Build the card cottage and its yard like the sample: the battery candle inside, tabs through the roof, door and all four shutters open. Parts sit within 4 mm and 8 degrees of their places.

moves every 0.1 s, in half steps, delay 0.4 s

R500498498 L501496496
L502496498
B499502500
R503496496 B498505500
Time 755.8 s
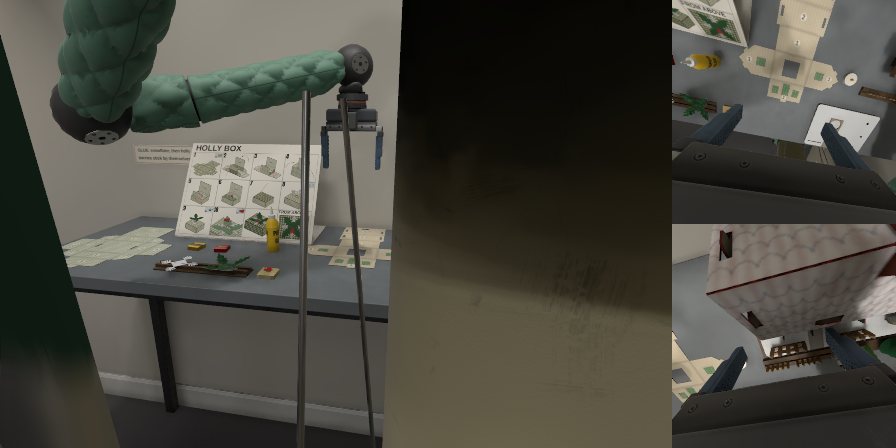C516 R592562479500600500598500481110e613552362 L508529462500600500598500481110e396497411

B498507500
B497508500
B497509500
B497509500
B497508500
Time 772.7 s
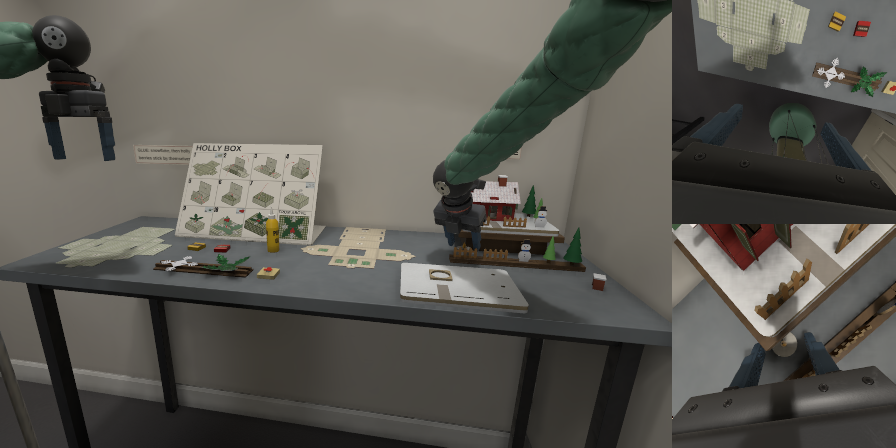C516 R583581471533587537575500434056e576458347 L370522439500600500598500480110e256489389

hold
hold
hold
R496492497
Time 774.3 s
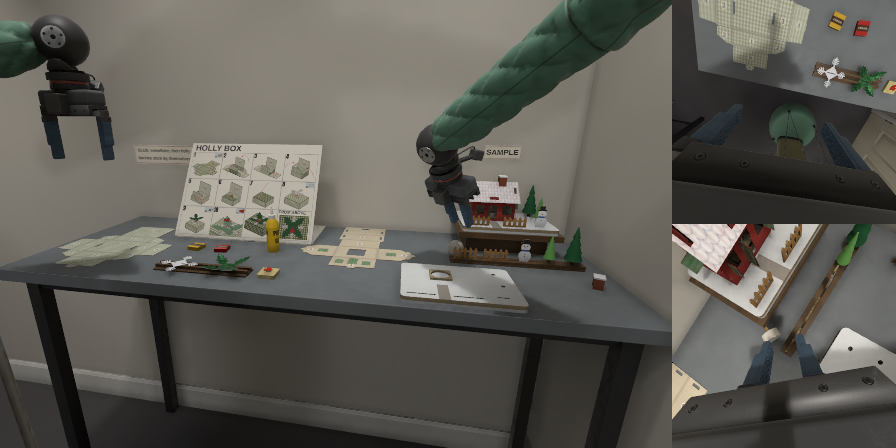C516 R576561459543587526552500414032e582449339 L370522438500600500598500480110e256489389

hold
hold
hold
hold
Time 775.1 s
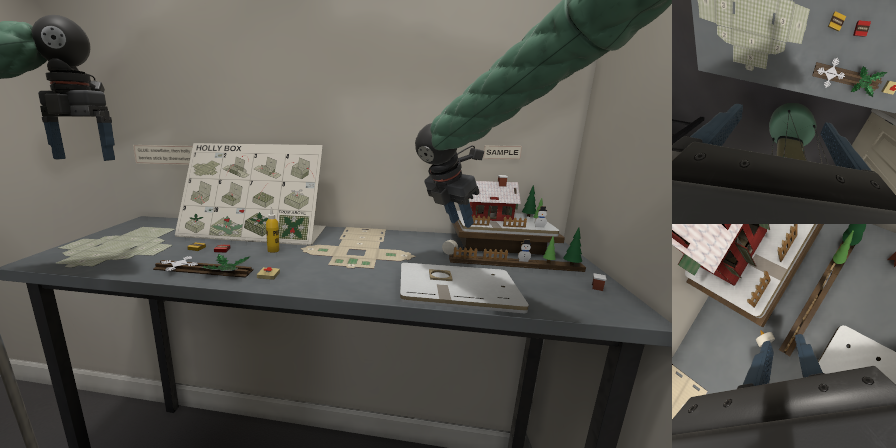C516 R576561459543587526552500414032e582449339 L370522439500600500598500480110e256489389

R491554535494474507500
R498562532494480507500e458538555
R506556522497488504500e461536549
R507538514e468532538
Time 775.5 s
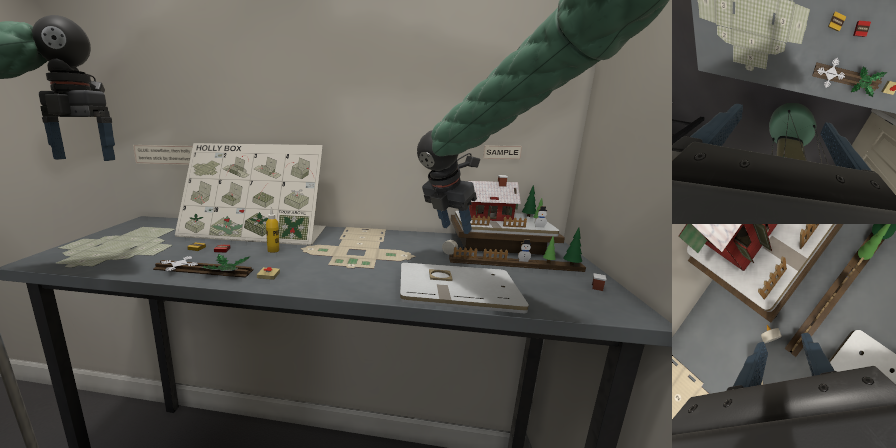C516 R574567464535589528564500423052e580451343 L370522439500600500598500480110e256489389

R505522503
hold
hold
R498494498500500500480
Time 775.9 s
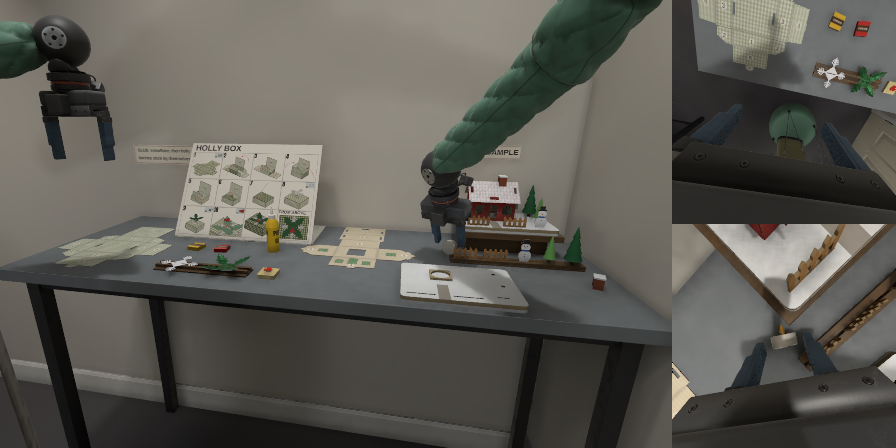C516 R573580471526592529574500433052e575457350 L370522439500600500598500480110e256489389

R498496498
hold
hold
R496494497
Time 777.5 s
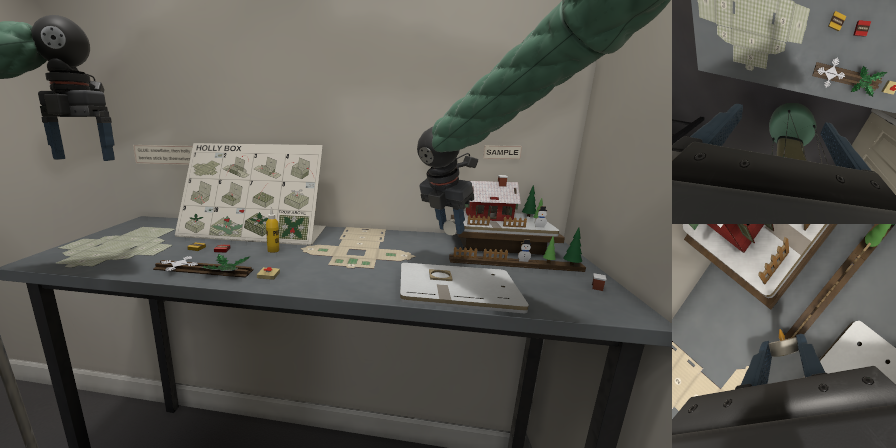C516 R570566459531592525562500421036e582449341 L370522439500600500598500480110e256489389

R498500438500534500500e501504494
R498500438500534500500e501506494
R498500440498534500500
R500502441498536500500
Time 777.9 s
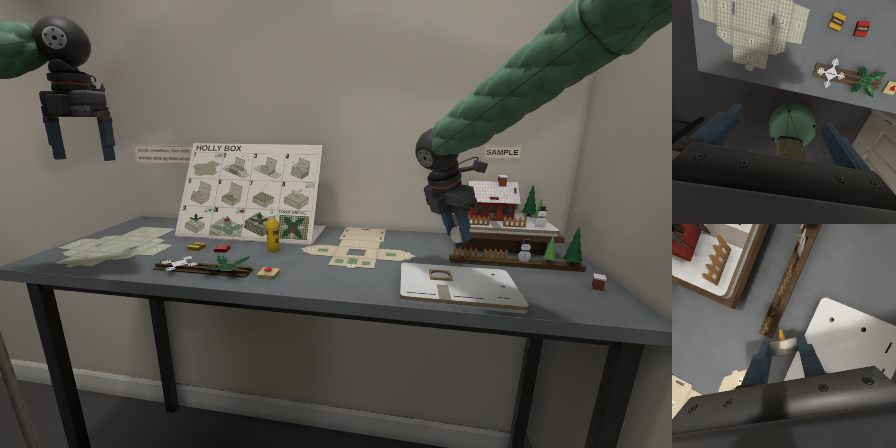C516 R571567446536592515537500407036e584450334 L370522439500600500598500480110e256489389

R499514445500532500500
R497526453500528500500
R496534469500518500500
R496536489
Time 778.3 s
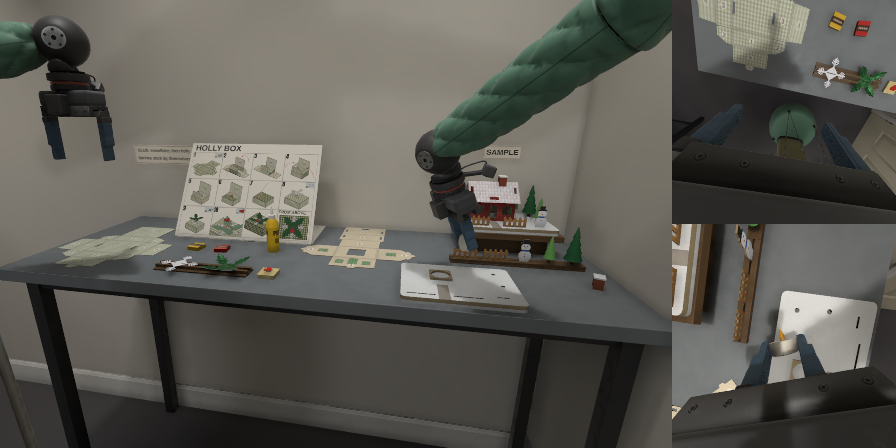C516 R571567435539592506515500401036e586450330 L370522439500600500598500480110e256489389

R496522499
hold
R498496498
hold
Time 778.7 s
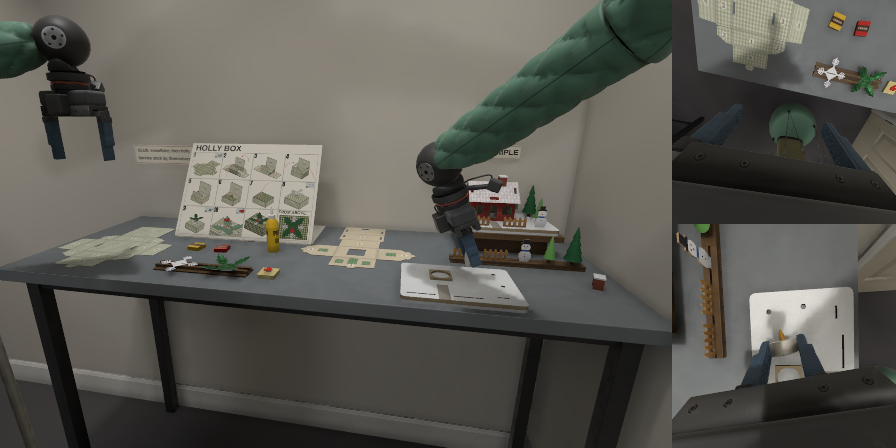C516 R571575426539592499498500400036e586454327 L370522439500600500598500480110e256489389

hold
hold
R498508500500502500500e491504523
R498518502e489510526
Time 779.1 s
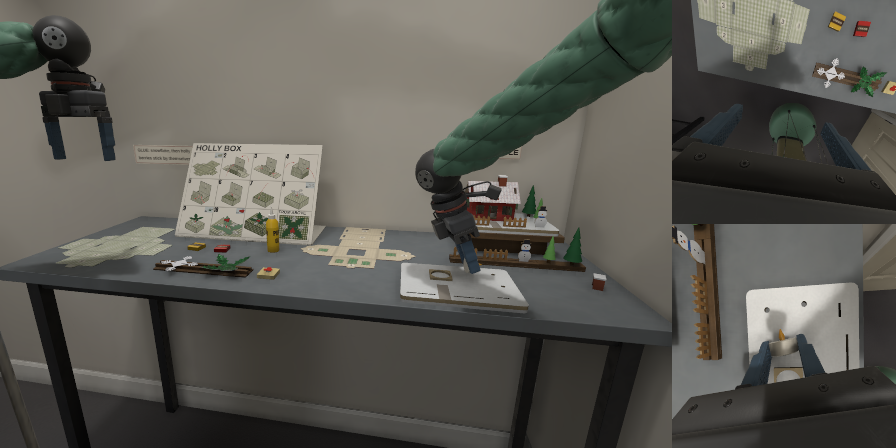C516 R571576427539592499498500400036e585454328 L370522439500600500598500480110e256489389

R498514502
R498504498500500500514
hold
hold
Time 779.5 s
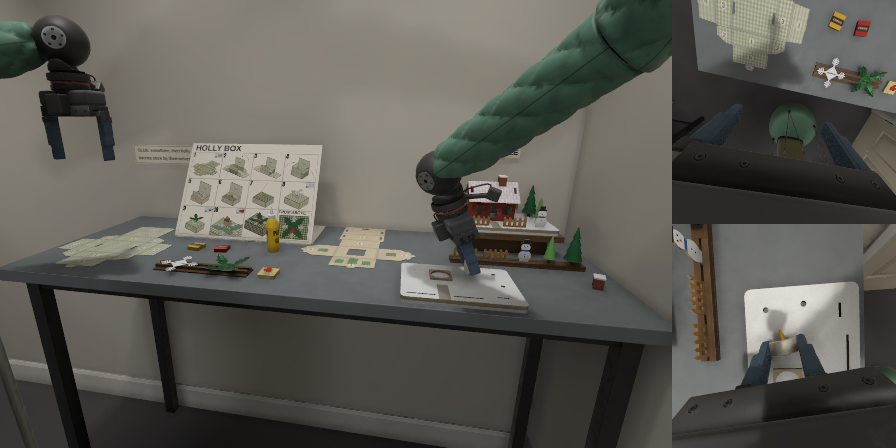C516 R571578427539592499497500400036e585455329 L370522439500600500598500480110e256489389

hold
R498496500500500502500
R498496500499500514500
R498494498500500529500
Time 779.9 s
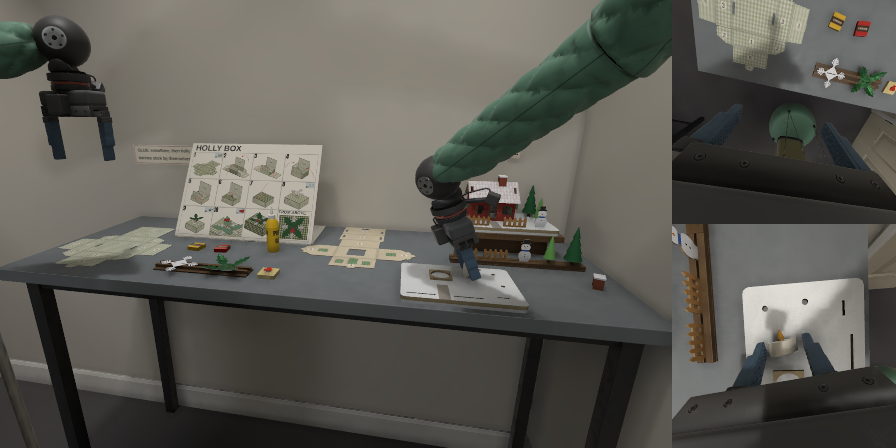C516 R571579427539592499497500400050e585455329 L370522439500600500598500480110e256489389

R499492496501500535500
R498492498503500537500
R498492500503500537500
R500492500501500537500
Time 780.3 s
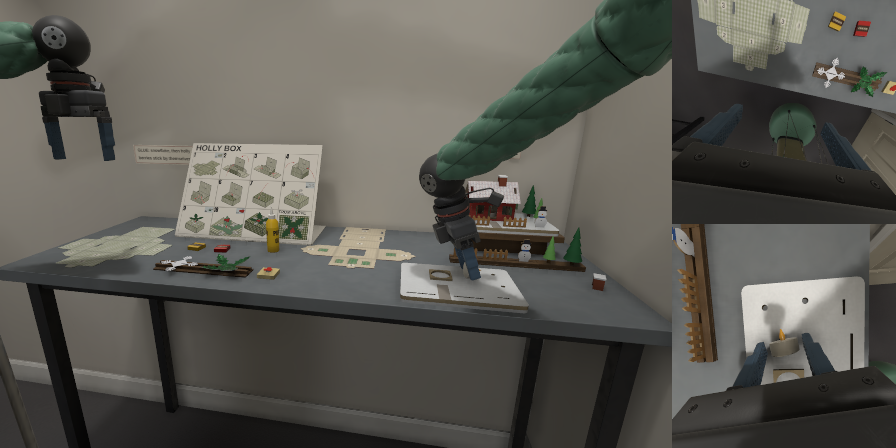C516 R571579427529596499497499400050e586454327 L370522439500600500598500480110e256489389

R498494500500500539500
R496496499500500539500e495512503
R498496500503500537500
R498496498501500537500
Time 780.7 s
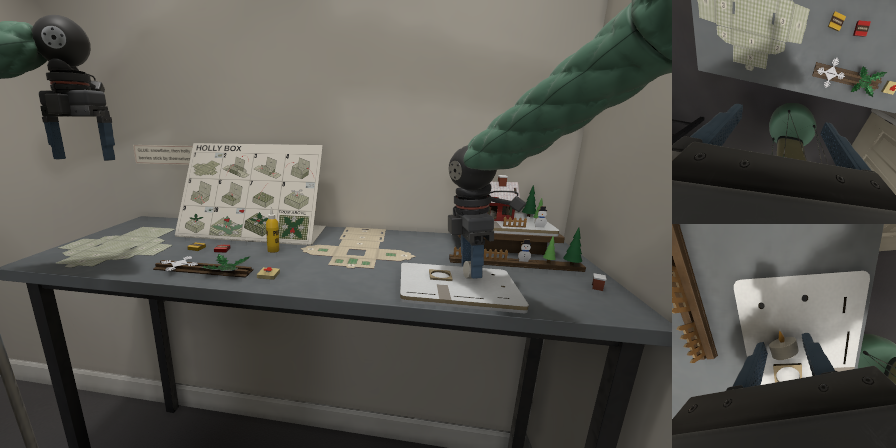C516 R571578427503600500497500400050e588454321 L370522439500600500598500480110e256489389

R499496496501500537500
R496496497501500537500
R496498499501500537500
R498500500501500537500
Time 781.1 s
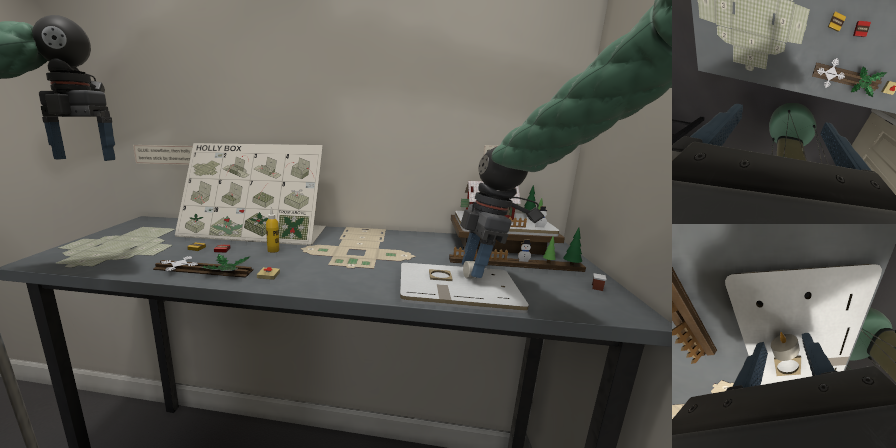C516 R571578427479598500498500400050e588455320 L370522439500600500598500480110e256489389

R498500498501500537500
R498500498503500537500
R496498499503500535500e472544535
R496498497502500531500
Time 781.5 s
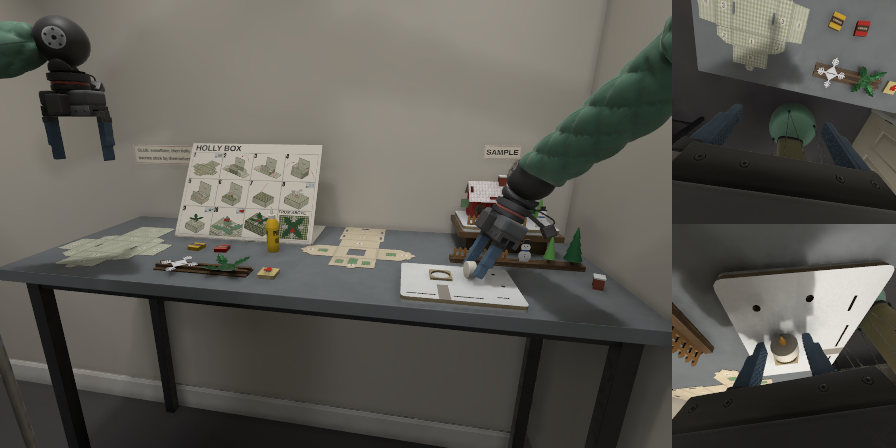C516 R571579427450587500498499400050e586462320 L370522439500600500598500480110e256489389

R498496498500500520500
hold
hold
hold
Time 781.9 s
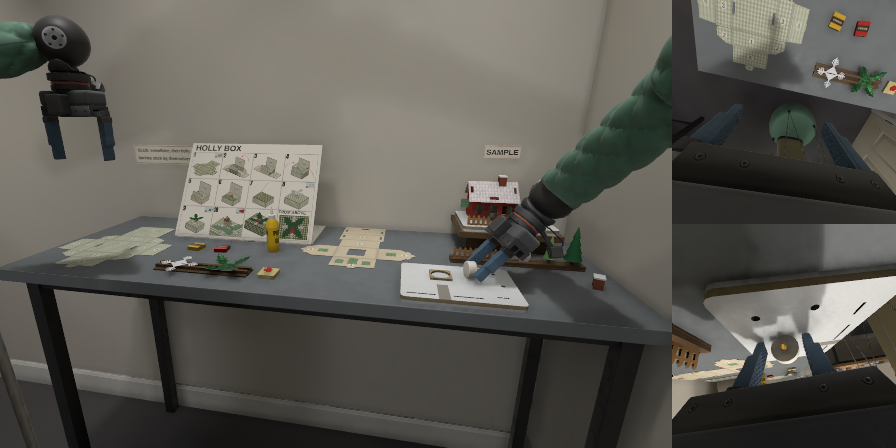C516 R571579427430571502498500400050e582469323 L370522439500600500598500480110e256489389

hold
R498498498500500498483
hold
hold
hold
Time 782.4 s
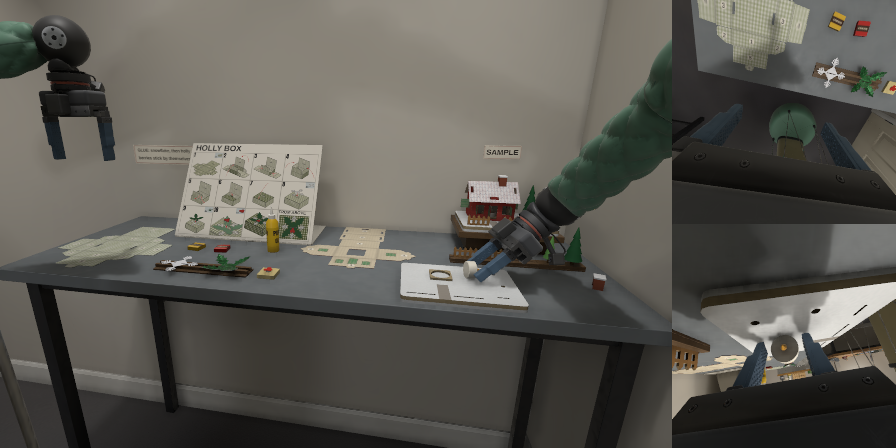C516 R571579427427568501498500400050e581471324 L370522439500600500598500480110e256489389

R496494499
R494482499499500494496
R494470499499500485500
R492472498501500476500
R488484500501500465500
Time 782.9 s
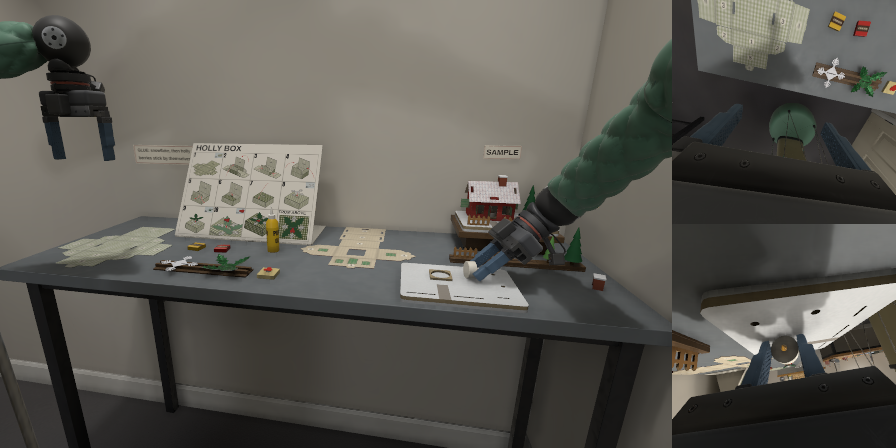C516 R571579427427569501498500400036e581471324 L370522439500600500598500480110e256489389

R486490499500500461500
R485490501500500461500
R487490502500500461500e506472511
R487490502500500461500e504472519
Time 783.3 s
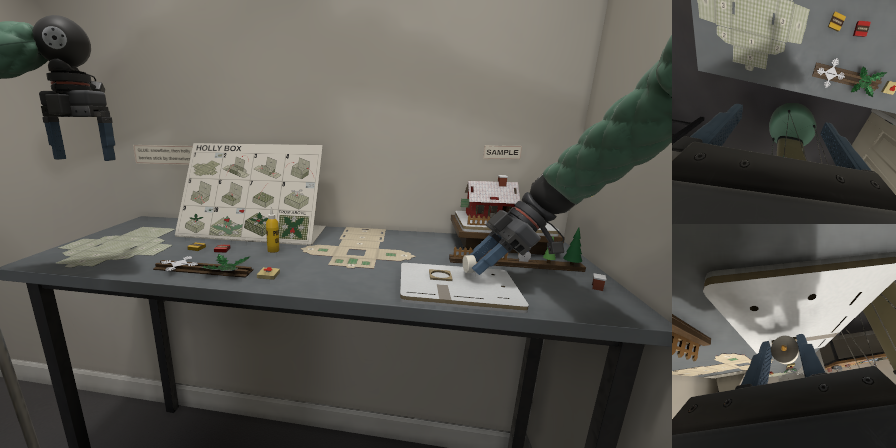C516 R570576427437578501498500400036e585463319 L370522439500600500598500480110e256489389

R490490500500500461500
R490490498498500461500
R488488500498500461500
R486490499500500461500
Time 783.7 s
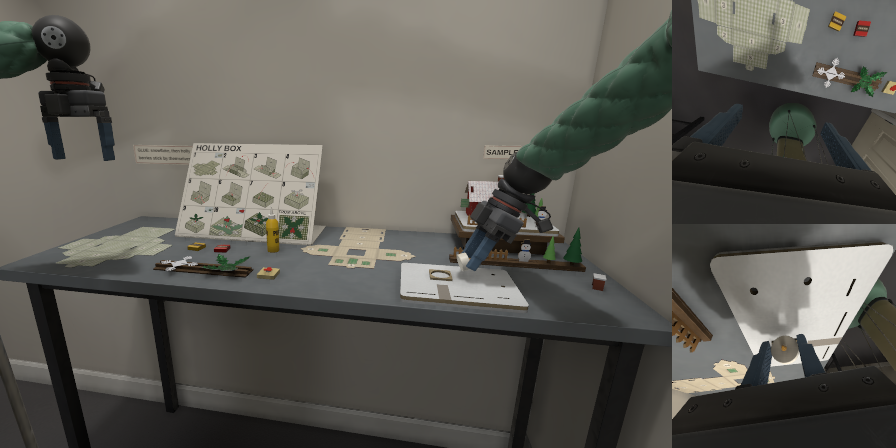C516 R567574427461592501498500400036e588456318 L370522439500600500598500480110e256489389

R488492500500500461500
R488494500500500461500
R487496502498500461500
R485498501498500461500e482508549
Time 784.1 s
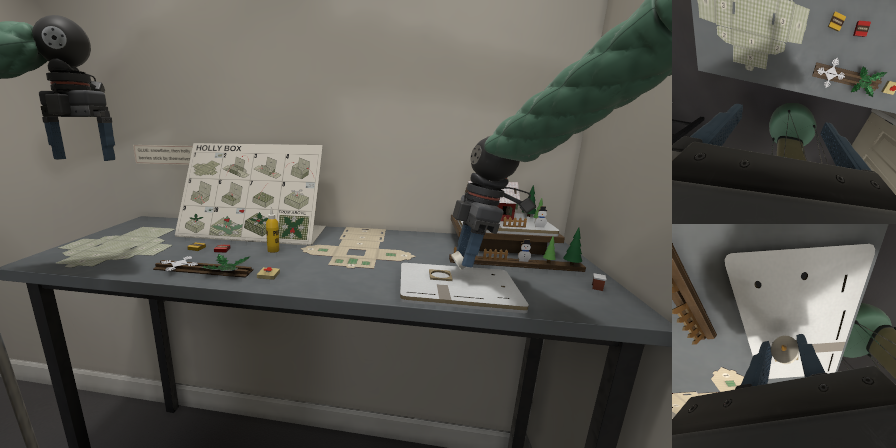C516 R566573428485599500498500400036e589452320 L370522439500600500598500480110e256489389

R484500501500500461500e479512555
R485500501500500459500e477516554
R484504499500500461500e475520554
R484504499498500461500
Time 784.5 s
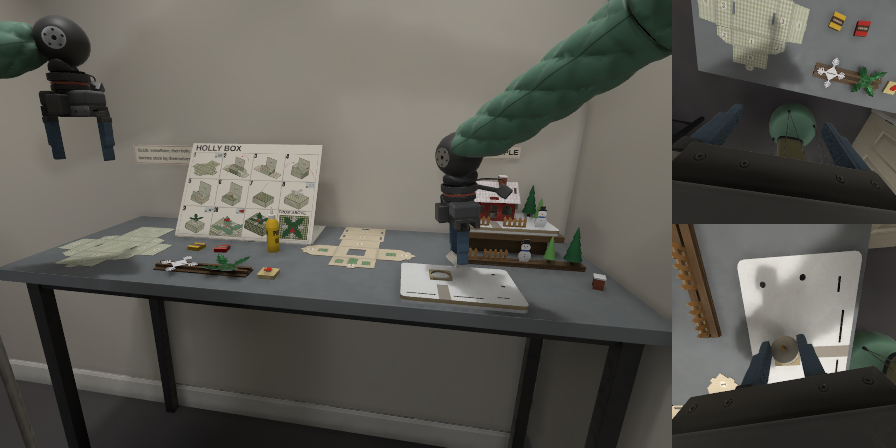C516 R564573428513599500498500400036e587451324 L370522439500600500598500480110e256489389

R484502499498500461500
R484502501500500461500
R484502499500500461500
R486500499499500467500
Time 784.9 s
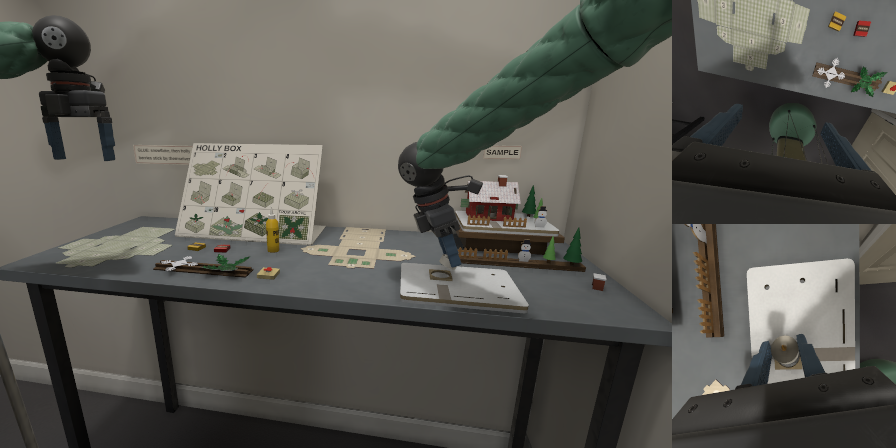C516 R561574428544590499498501400036e583454335 L370522439500600500598500480110e256489389

R490498500500500480500
R496496499500500492500
hold
hold
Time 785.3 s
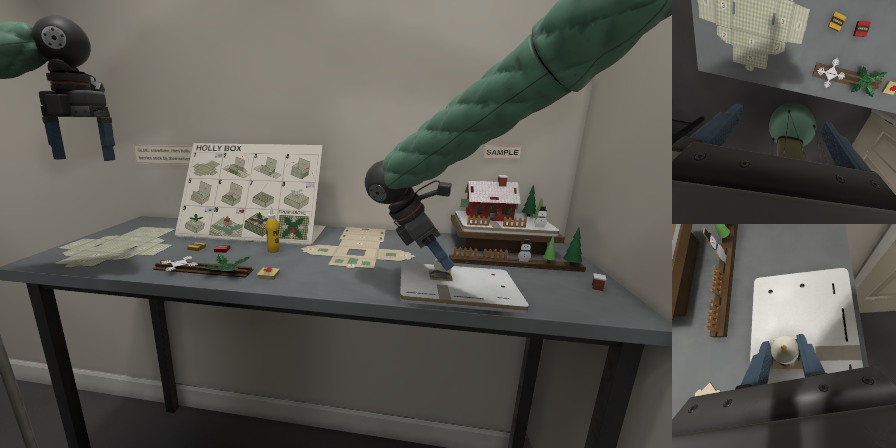C516 R557575429567575499498500400036e577459345 L370522439500600500598500480110e256489389

hold
hold
R500498498
Re493500513
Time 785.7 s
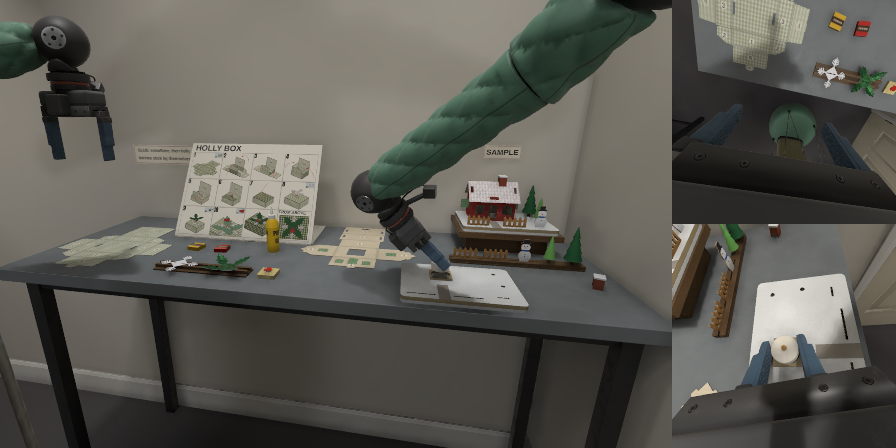C516 R557575429571570498498500400036e576460346 L370522439500600500598500480110e256489389

hold
R498496498
hold
hold
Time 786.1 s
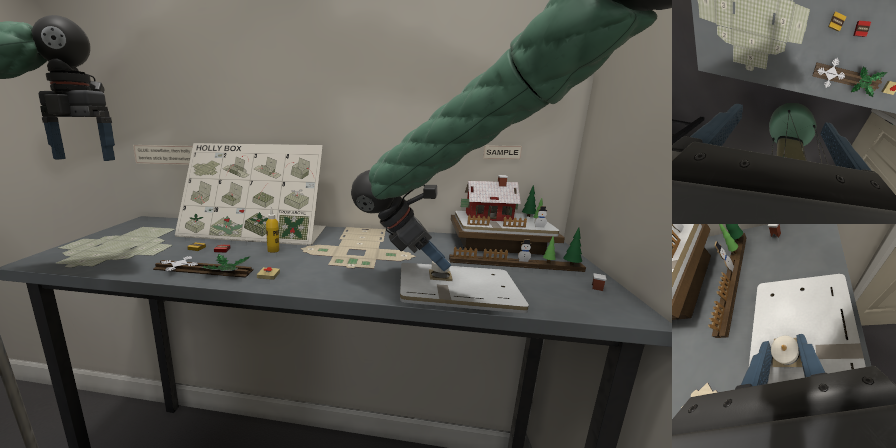C516 R557575429571570498498500400036e576460346 L370522439500600500598500480110e256489389

R500506498
R500512498
R500512498
R498508498
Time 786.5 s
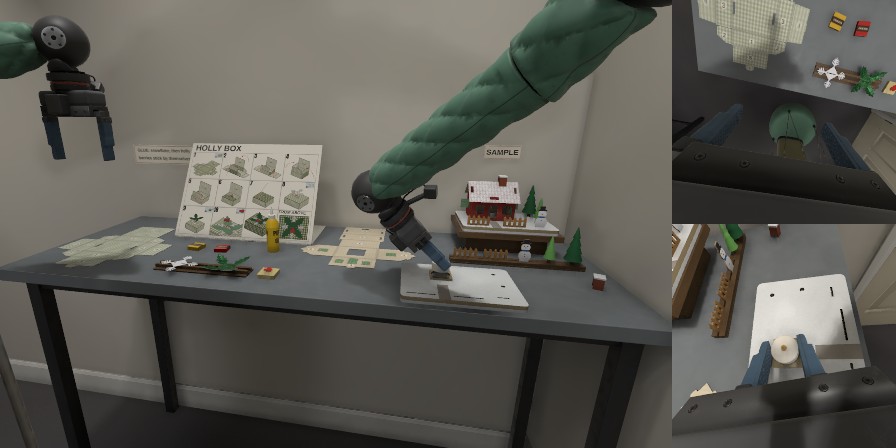C516 R557575429571570498498500400036e576460346 L370522439500600500598500480110e256489389

R498506498
R498504498
hold
hold
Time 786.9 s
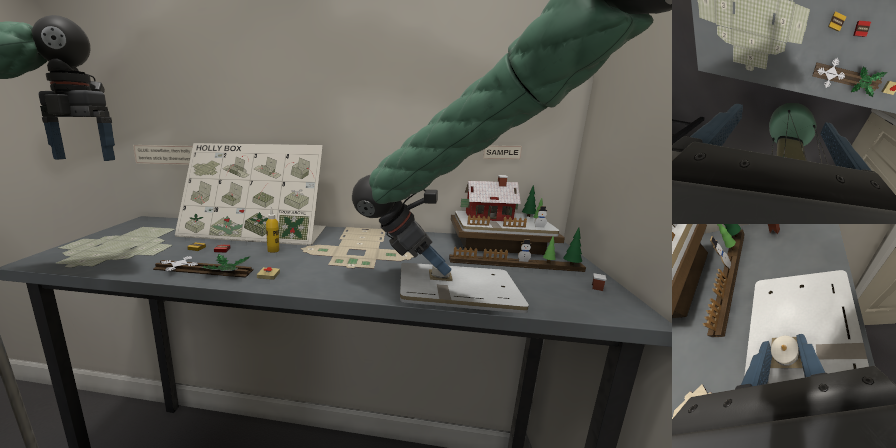C516 R557578429571570498498500400036e575461347 L370522439500600500598500480110e256489389

R500496500500500500516 L519498486500500500460
R498494500 L540500473500500500460e531504529
R492476498 L566508458500500500460e543504539
R485456501502500502500 L578516448500500500460e560522537
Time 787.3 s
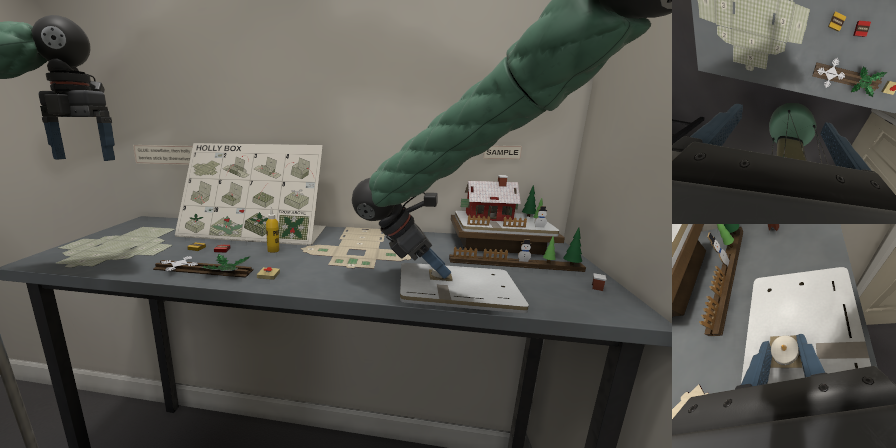C516 R557579429571570498498500400036e575462347 L370522439500600500598500480110e256489389

R476446518502502513500 L590524441500500500467e569528541
R469448532503506523500 L587526442e569520544
R463456554504508531500 L586526446e574528535
R458468565505508536540 L584528446e580538526
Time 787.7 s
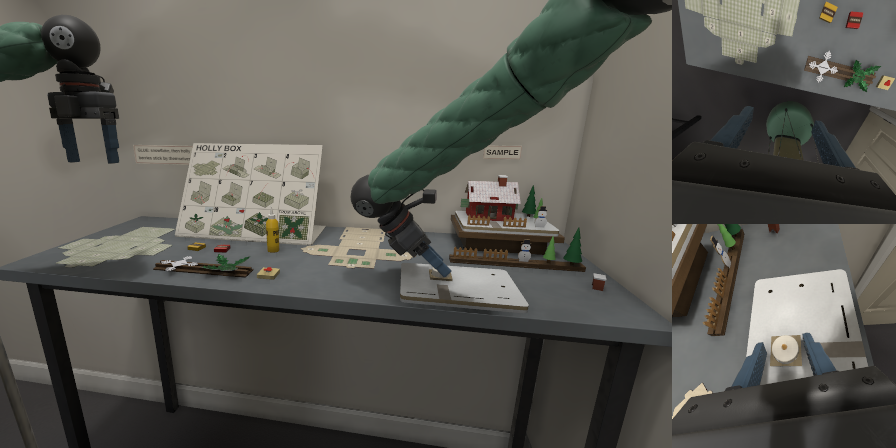C516 R556576429571570498498500400052e575461347 L380523433500600500598500480072e260490393

R452474574504508540540 L587528442e578520538
R453478572504508540540 L583528445e578516536
R452476576504508540528 L584528446e585532523
R452478574505508538500 L585530442e590546510
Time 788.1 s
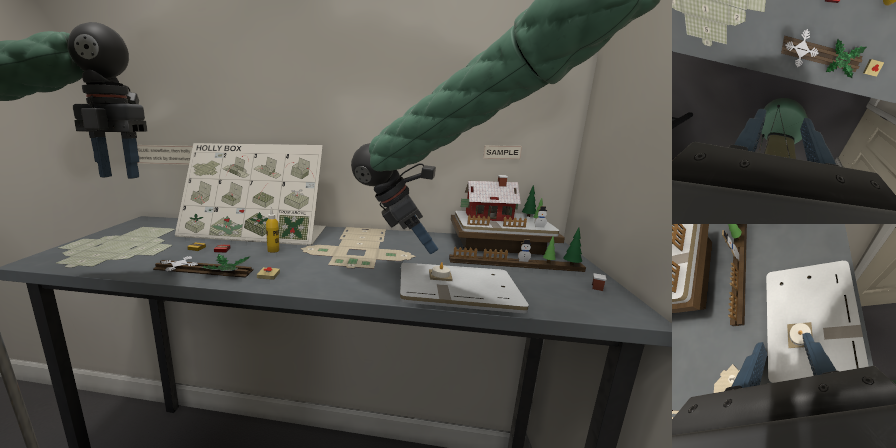C516 R550567438557582498494502400052e577456346 L399529421500600500598500480050e274495401

R452480574505508538500 L585530442e591546504
R455484570505508538500 L585530444e588522518
R459490561505508536500 L585530444e590506528
R466494546504506529500 L584530446e592512519
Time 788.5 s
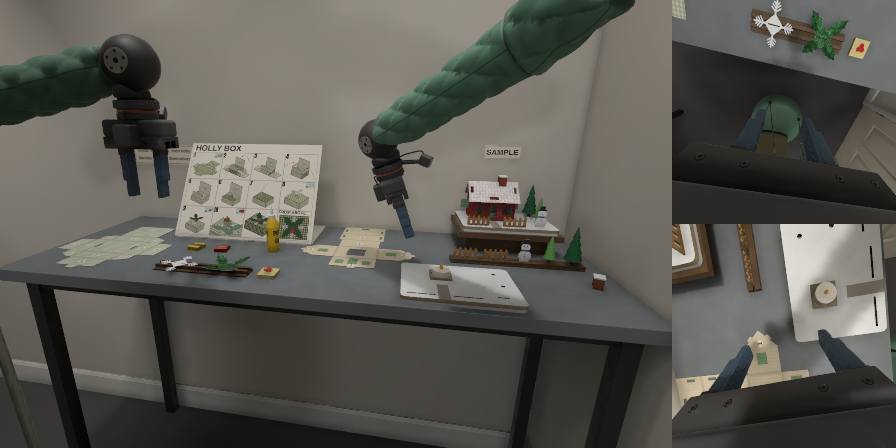C516 R539562456528596498486502401094e574456352 L420537408500600500598500480050e296504407

R481496525503504517500 L584532446e592528498
L583530445e592534488
L583530443e593534486
L585530442e593532484
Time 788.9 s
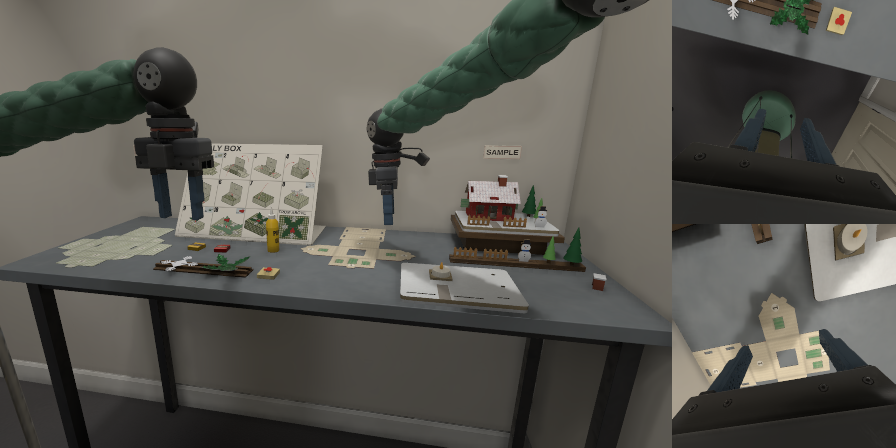C516 R531561469503600499480500402094e570460357 L438544397499600500598501480050e315508410

L583530445e592526480
L582532447e590524477
L583532445500498498500e591522474
L580530449
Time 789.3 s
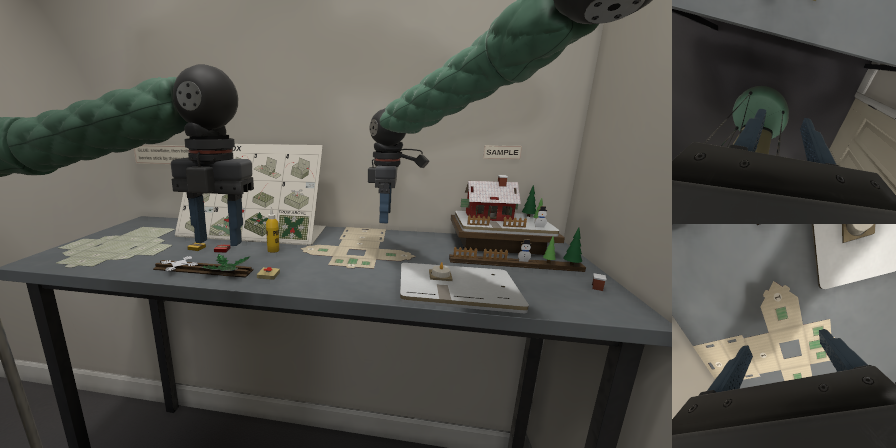C516 R531561470501600500480500402094e569460357 L457551385499600500598501480050e335516407

L561522459
L543516468
L520506484
L506500493
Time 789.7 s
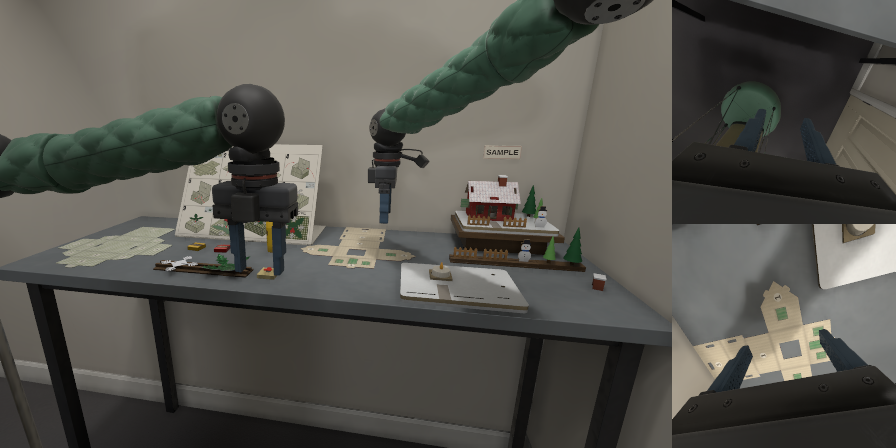C516 R531561470501600500480500402094e569460358 L475558374500600500598500481050e353521401

hold
hold
hold
hold
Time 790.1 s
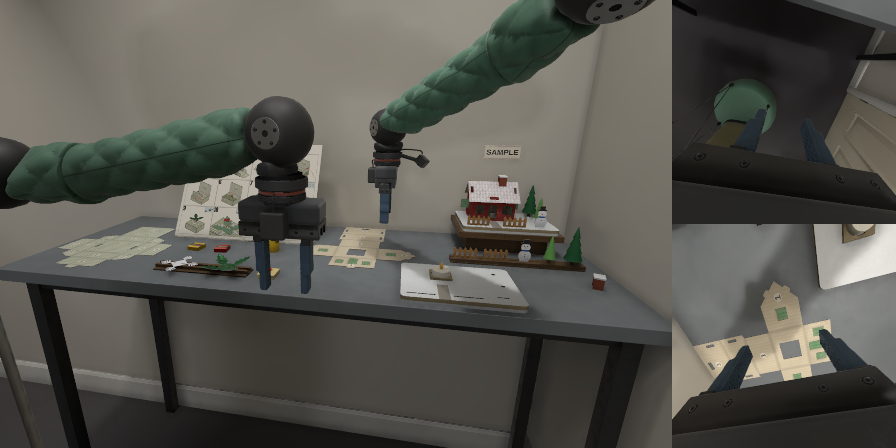C516 R531561470501600500480500402094e569460358 L481561370500600500598500481050e359522398

L498496498
L496494497
hold
hold
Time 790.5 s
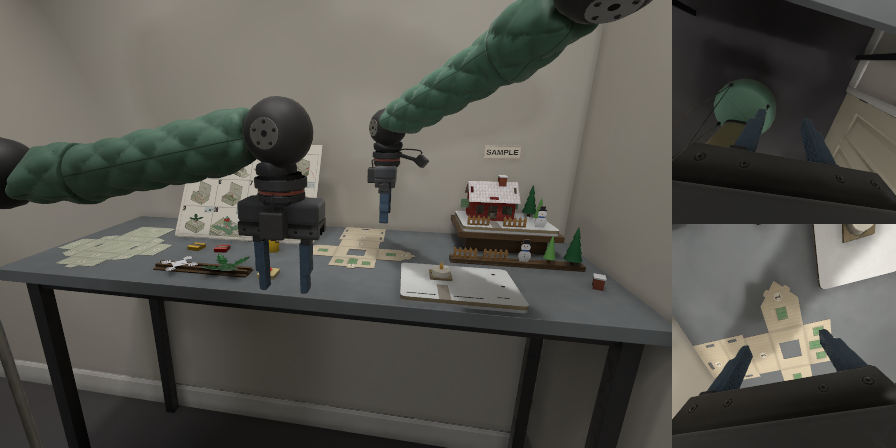C516 R530561470501600500480500402094e569460358 L481561370500600500598500481050e359522398

hold
R498516500
R498538500
R496562497
R498576498e467542522
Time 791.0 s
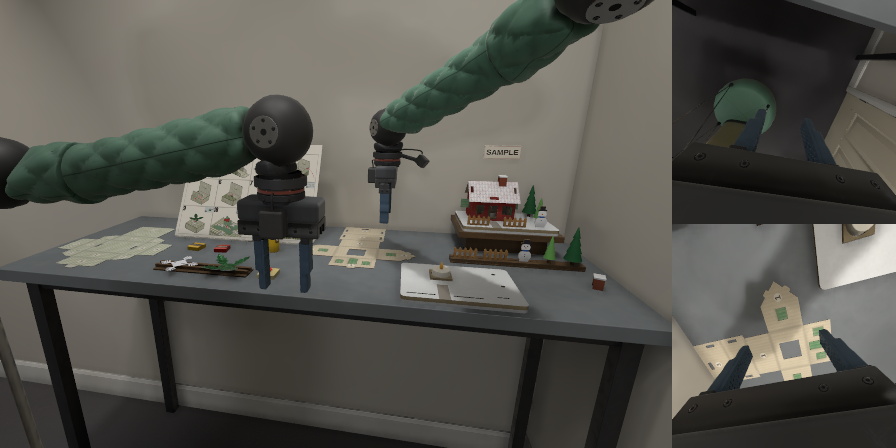C516 R531561470501600500480500402094e569460358 L481560370500600500598500481050e359522398

R496578497e465542523
R498564500e465540521
R498548500502498500500e470534518
R497536495
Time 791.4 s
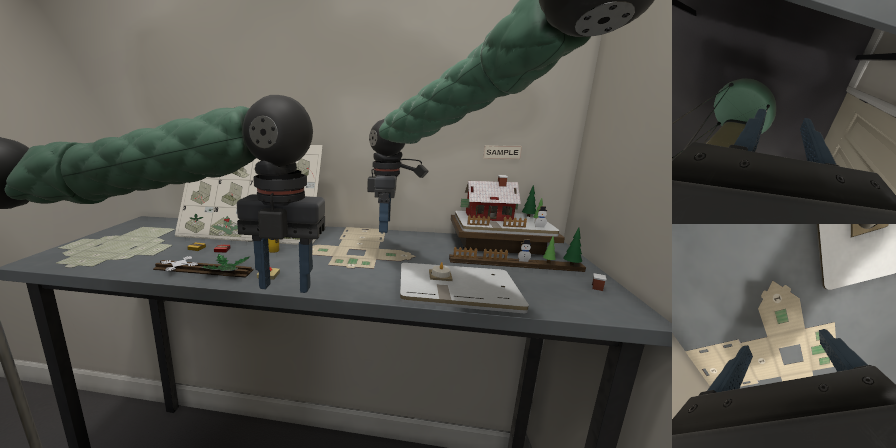C516 R531571470501600500480500402094e565466359 L481560370500600500598500481050e359522398

R498516498
hold
R498502498
hold
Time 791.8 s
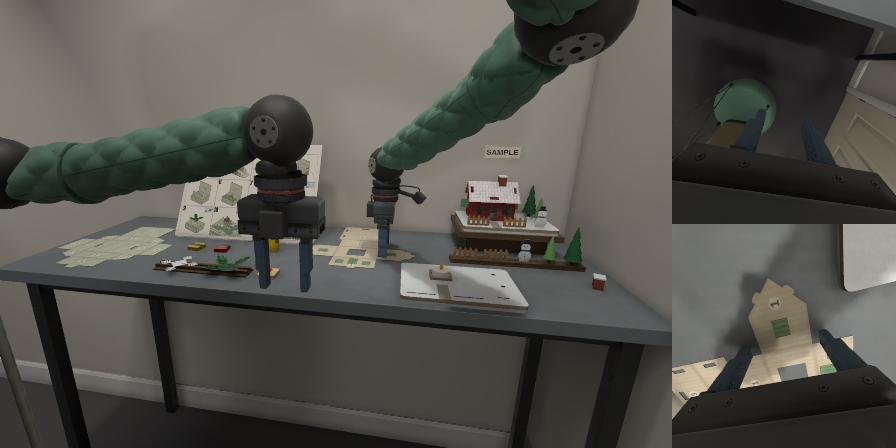C516 R530584470500600500480500402094e562471361 L481560370500600500598500481050e359522398

hold
R498502498500500500472
hold
hold
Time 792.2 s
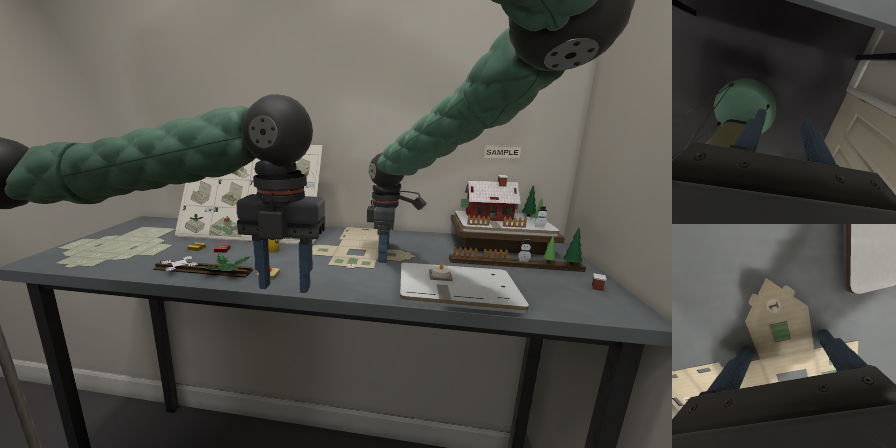C516 R530586470500600500481500402094e561472361 L480560370500600500598500481050e359523398

hold
hold
hold
R497488495
R495466493
